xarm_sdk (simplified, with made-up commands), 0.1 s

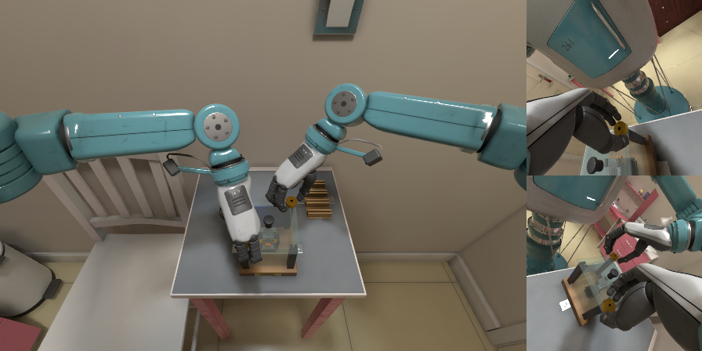R 471 -61 134, 0 -1 -100, -43 90 -1, 30, tips 14 23 124, 24 69 125, 6 67 125. L 369 40 135, 1 -1 -100, 90 44 0, 28, tips 15 -25 125, 23 -69 125, 7 -68 125. Base. Head 0 48. Camera 164 0 556, 67 0 -74, 0 -100 0
right.set_servo_cartesian([470.6, -61.0, 133.9, -179.7, 0.0, -154.5])
right.set_gripper_position(262)
right.move_thumb(13.8, 23.3, 124.5)
right.move_index(24.5, 68.5, 125.3)
right.move_middle(6.4, 67.4, 125.0)
left.set_servo_cartesian([368.7, 39.8, 134.7, 179.8, 0.5, 116.4])
left.set_gripper_position(251)
left.move_thumb(15.4, -25.1, 124.7)
left.move_index(23.5, -68.6, 125.4)
left.move_middle(6.7, -68.4, 125.5)
base.move(0.0, 0.0, 0.0)
head.move(0.0, 48.0)

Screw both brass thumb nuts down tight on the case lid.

right.set_servo_cartesian([470.7, -61.1, 133.8, -179.6, 0.0, -154.4])
right.move_thumb(14.8, 24.3, 124.5)
right.move_index(23.5, 68.5, 125.3)
right.move_middle(6.3, 69.4, 124.9)
left.set_gripper_position(250)
left.move_thumb(15.2, -25.2, 124.7)
left.move_index(23.4, -68.5, 125.4)
left.move_middle(6.8, -68.3, 125.5)
base.move(0.1, 0.0, 0.0)
head.move(0.1, 48.0)
